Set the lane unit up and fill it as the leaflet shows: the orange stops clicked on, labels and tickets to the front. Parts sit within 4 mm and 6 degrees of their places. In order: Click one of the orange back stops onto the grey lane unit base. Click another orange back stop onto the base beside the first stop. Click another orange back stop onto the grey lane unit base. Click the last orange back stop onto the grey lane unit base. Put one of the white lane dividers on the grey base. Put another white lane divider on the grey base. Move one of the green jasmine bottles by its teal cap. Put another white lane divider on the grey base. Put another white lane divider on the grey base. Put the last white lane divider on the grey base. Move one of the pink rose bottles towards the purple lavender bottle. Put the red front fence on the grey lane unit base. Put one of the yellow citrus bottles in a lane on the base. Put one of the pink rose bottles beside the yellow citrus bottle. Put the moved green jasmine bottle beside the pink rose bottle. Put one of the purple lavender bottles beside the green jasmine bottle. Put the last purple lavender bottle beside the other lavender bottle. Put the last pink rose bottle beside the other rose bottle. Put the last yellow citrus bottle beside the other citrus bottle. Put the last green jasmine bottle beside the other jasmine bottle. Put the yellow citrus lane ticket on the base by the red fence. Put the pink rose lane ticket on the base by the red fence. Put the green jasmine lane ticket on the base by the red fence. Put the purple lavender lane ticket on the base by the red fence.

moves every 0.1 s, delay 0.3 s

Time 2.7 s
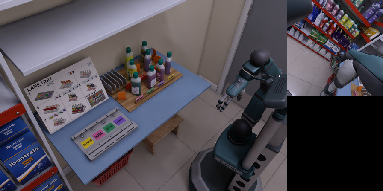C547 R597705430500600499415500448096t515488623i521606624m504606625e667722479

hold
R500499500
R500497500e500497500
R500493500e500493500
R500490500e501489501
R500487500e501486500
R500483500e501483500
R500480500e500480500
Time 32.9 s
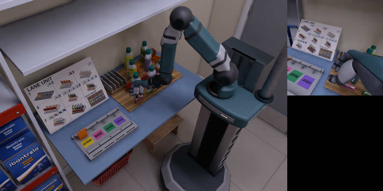C547 R486755492456586473436491576021t515529624i521564625m504565625e537627481

B429500501
B432500501
B435500501
B440500501
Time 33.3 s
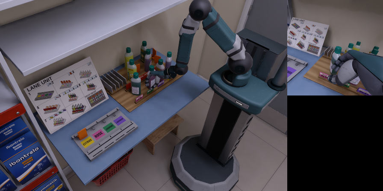C547 R509755512456586473436491576021t515529624i521564625m504565625e560627501

B445500501
B450500501
B456500501
B462500501
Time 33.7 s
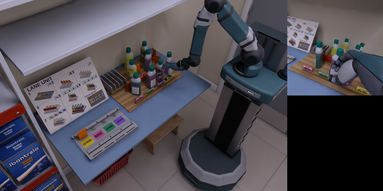C547 R529755530456585473436491576021t515529624i521564625m504565625e580627519

B469500500
B475500500
B482500500
B489500500
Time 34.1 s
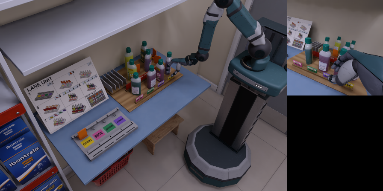C547 R542755541456586472435491576021t515529624i521564625m504565625e594627532

hold
hold
hold
hold
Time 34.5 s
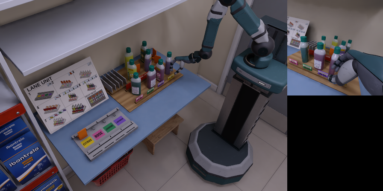C547 R547755546456585472435491576021t515529624i521564625m504565625e600627537

hold
hold
hold
hold
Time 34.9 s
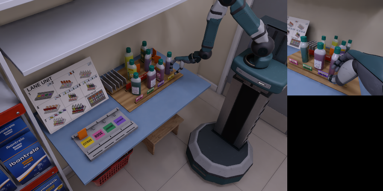C547 R547755546456586472435491576021t515529624i521564625m504565625e600627537

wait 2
R497491506498503501500
R494481513495507502500
R490472525491513503500
R485470535488517504500
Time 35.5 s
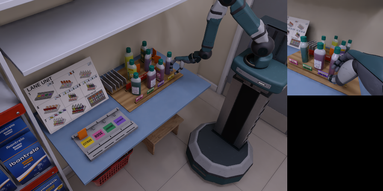C547 R547755546456586472435491576021t515529624i521564625m504565625e600627537

R480472543486520503500
R479477548485520501500
R480486552485520500500
R481496555486520500500
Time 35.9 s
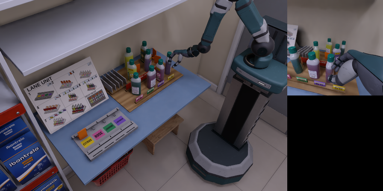C547 R542745554448580471449498586021t515528624i521564625m504565625e608620538

R485509555488519500500
R490519554489519502500
R497529551491518504500
R501535548492517505500
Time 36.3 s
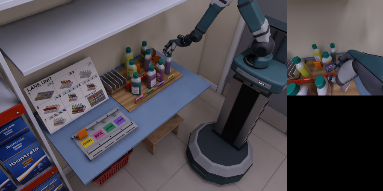C547 R533739574439573471475518595021t515529624i521564625m504565625e611619543

R502539541494514505500
R501538534496512505500
R501532523498507504500
R500522514499504502500
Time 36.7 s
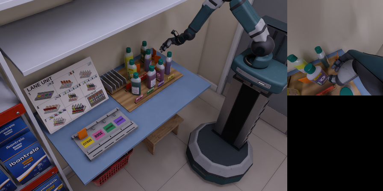C547 R530749595429567477499531595021t515529624i521564625m504565625e605630555

R500512506
hold
hold
hold
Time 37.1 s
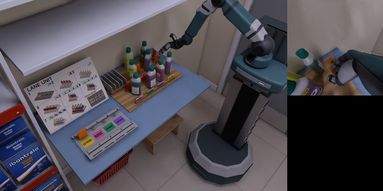C547 R529762605423562483508536593021t515529624i521564625m504565625e600642563

hold
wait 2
R497506501t500504500i501495500m500495500
R495513503501499500500
R494518503t500504500i500495500
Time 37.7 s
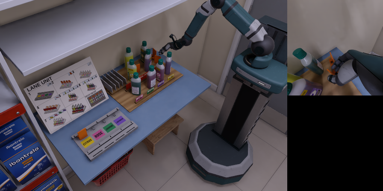C547 R529763606423562483509536593021t515529624i521564625m504565625e599643563

R494518503t500504500i500494500m500495500
R494517503t500504500i500495500m500495500
R495515503t500504500i500494500m500495500
R497509502t500504500i500495500m500495500
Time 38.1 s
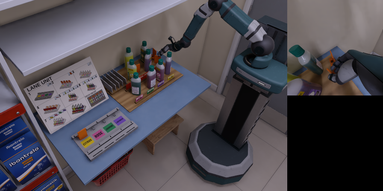C547 R527768607424562483508535593012t515532624i521559626m504560625e598647565

Rt500507498i499495498m500498499
Rt503525490i499486493m500494497
Rt505539479i498477487m501488493
Rt506541475i498475485m501486492
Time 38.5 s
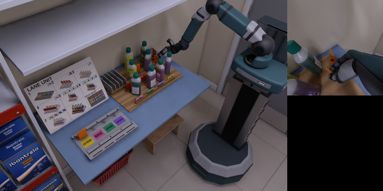C547 R525773608423562483508535593006t515534625i521554626m504555626e595653566

Rt506541475m501485492
R499502498t506540476i498475485
hold
hold
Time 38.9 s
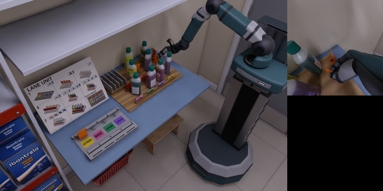C547 R526773608423562483508535594000t515538623i521551624m504555625e595653566

R499501498
R499494497
R498485497
R498475498
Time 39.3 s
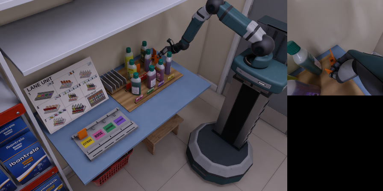C547 R526773608423562483508534594000t515538624i521551624m505554624e595653566

R502469498500500499500
R517468496502498497500
R534470492503497494500
R548473487504495492500
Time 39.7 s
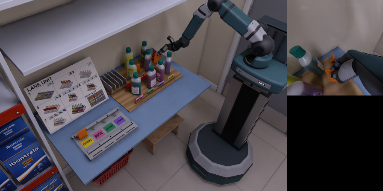C547 R525766608423562483508535593000t514539623i521552624m505555625e597648565

R554475482505493490500
R553479474506490489500
R548483465507487489500
R534491452508483491500
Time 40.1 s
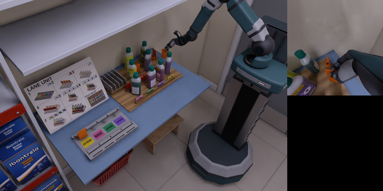C547 R541754604430569483506530595000t514539623i521552624m505555625e606634561

R518499442508480493500
R501507437508479496500
R489512437507478499500
R480516437507479503500
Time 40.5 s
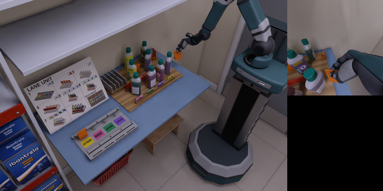C547 R559749588444580478490519598000t514539623i521552624m505555625e616621553

R475517438507480507500t508538477i498474485m501485491
R473518438506482511500
R474518440505484514500
R478516444503487516500i498472484m504488494
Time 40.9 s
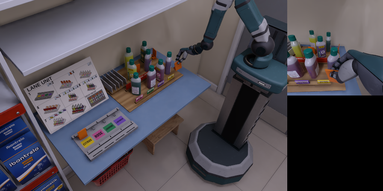C547 R554754563451583472461508592000t514540623i521552625m504555625e610622546

R484513452501489515500
R491508469500493510500
Rt506537478m502486492
hold
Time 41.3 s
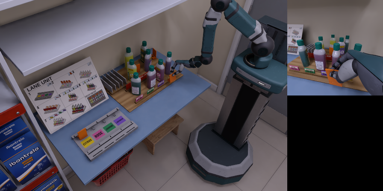C547 R545760541443575466443493582000t515540623i521553625m502553624e593635538

hold
hold
hold
hold
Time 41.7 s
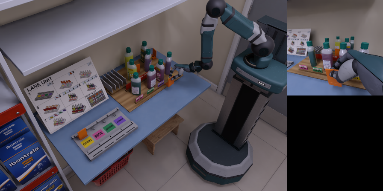C547 R543761536440571464440490579000t515540623i521553625m502554625e588641535

hold
B502500500
B508500500
B517500500
Rt506536479i498471483 B527500500
B536500500
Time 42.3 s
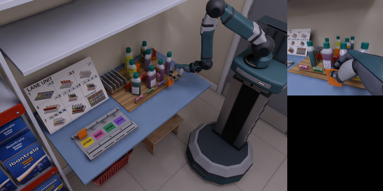C547 R543761535440571464440490579000t515540623i521553625m502553625e587641534

B544500500
B551500500
B558500501
B563500501
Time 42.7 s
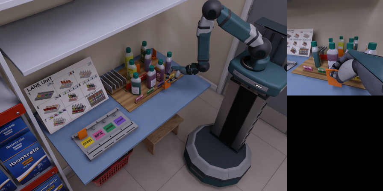C547 R536761529440571464440490579000t515540623i521553625m502553625e580641528

B568500500
B571500500
B573500500
Rt505536479m503485491 B574500501
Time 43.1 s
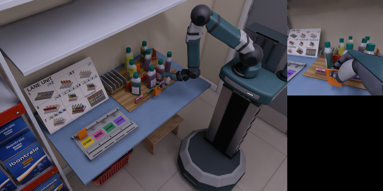C547 R518761513440571464440490579000t515540623i521553625m502553625e563641512

B573500501
B572500501
B569500500
B565500500
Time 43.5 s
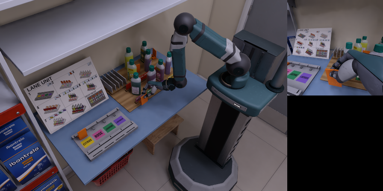C547 R496761493440571464440490579000t515540623i521553625m503553625e541641492

B559500500
R501499500500500501500 B553500500
B546500500
Rt504535480i498471482 B538500500
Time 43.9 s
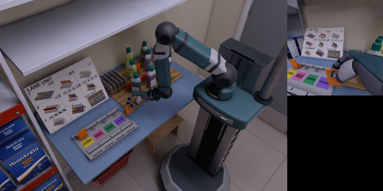C547 R475761473440571464440490579000t515540623i521553625m504554625e519641473

R500500501 B530500501
B521500500
B511500500
hold
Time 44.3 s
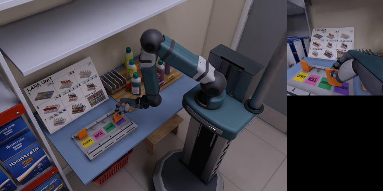C547 R460761460440571464440489579000t515540623i521553625m504554625e505641459

hold
hold
hold
hold
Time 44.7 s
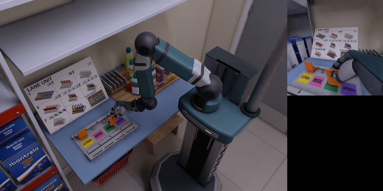C547 R456761456440571464440489579000t515540623i521553625m504554625e500641455

hold
hold
R491493500498501501500
R480488500496502502500
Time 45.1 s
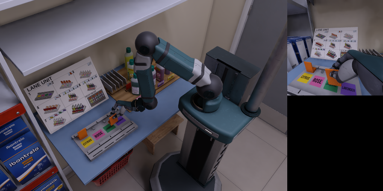C547 R456761456440571464440489579000t515540623i521553625m504554625e500641456

R463493496495500501500
R450503491496498500500
R447515490497498502500
R453522491497498504500
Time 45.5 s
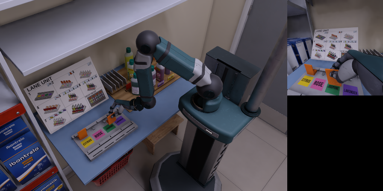C547 R452759456438569462441491580000t515540623i521553625m504554625e502639455

R468523494498499504500
R481518497499500503500
R492510500500500502500
hold
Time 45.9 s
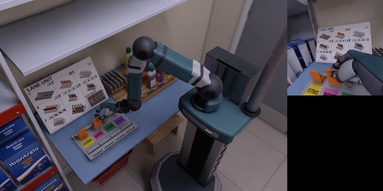C547 R432763452437565457439493579000t515540623i521553625m504554625e497646452

hold
R501500500
hold
hold
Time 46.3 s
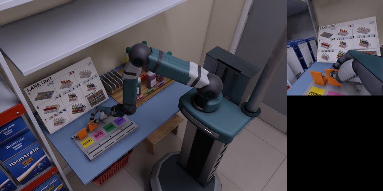C547 R427768452436563456439492579000t515540623i521553625m504554625e493653451

hold
R501502503498502498500
R502504505496503495500
R501505504
R500505502
R500505500
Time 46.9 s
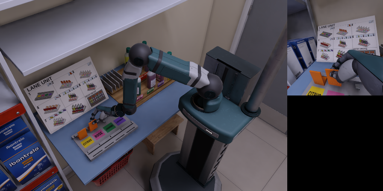C547 R427769452436563456440495580000t515540623i521553625m504554625e494653451

R500505500
Rt505534481m501484490
hold
R500500500
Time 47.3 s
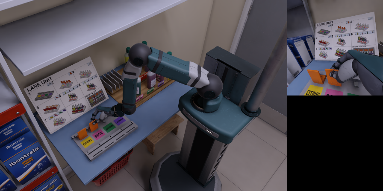C547 R427771453437564456441498580000t515540623i521553625m504554625e493653452

hold
R501501500
R501505500
R500510500
R500512500
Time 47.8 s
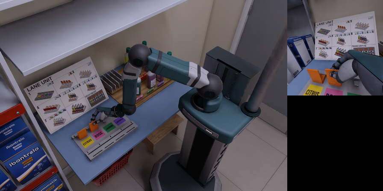C547 R427772453437564456441497580000t515540623i521553625m503553624e493654452

R500514500499500499500
Rt505538477i498473484m502488493
hold
R499505501
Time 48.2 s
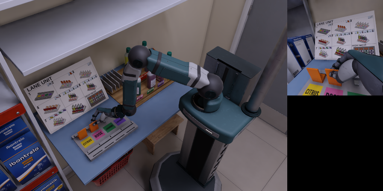C547 R428773453437564456441497580000t516539623i521552625m503553624e492656452

R499499501
R498497501
R499496502
hold
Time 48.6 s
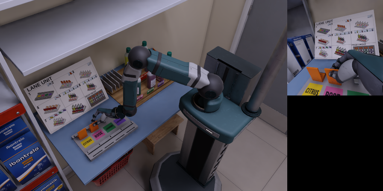C547 R428773452437563456441497581000t517539623i521552625m509553624e492656452

R499497502
hold
hold
hold
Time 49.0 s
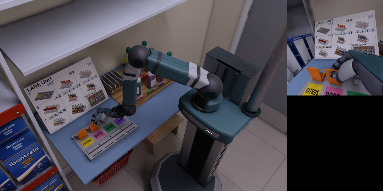C547 R428773452438564456441498581000t516539623i521552625m509553624e493655452

R499498501t503521491i499486494m497493497
R499499501t501500500i500499500m500499500
Rt500498500i499502500m501502500
Rt500496500i499504500m502504500
Rt500493500i499511500m501510500
R500497501500500500500t500493500i500511500m499509501
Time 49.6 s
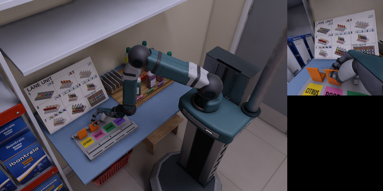C547 R428773453438564456441498581001t516537624i522553625m508553625e493655452

R500487501m498506501
R503475504501500500500t499498501m496503501
R514469518505501498500
R526470534509502496500m497501500
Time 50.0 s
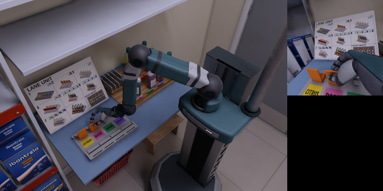C547 R428772453437564456441498581018t516530624i521562625m509563625e493655452

R532472544512503495500
R534474546512503494500
R535475546512504494500
R535475547511504494500
